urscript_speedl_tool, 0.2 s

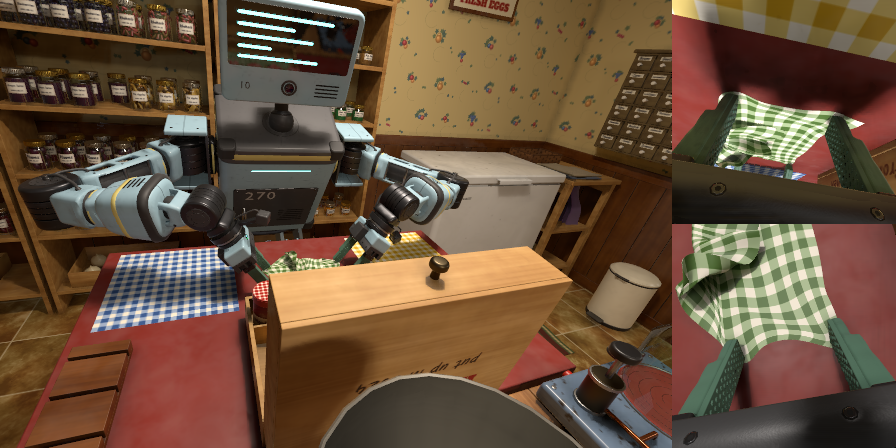R -112 451 605, 54 82 16, 29 0 -96, 70. L 69 451 667, -54 82 -18, 31 0 -95, 73. Base. Camera 468, 5 45 89, 99 -11 0

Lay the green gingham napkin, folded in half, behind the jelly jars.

speedl(in_tool([-0.012, 0.008, -0.008, 0.00, -0.02, -0.03]), a=5) # right
rq_move(93) # right
speedl(in_tool([0.013, 0.006, -0.003, 0.00, 0.00, 0.00]), a=5) # left
rq_move(86) # left
set_base([0.000, 0.000, 0.00])
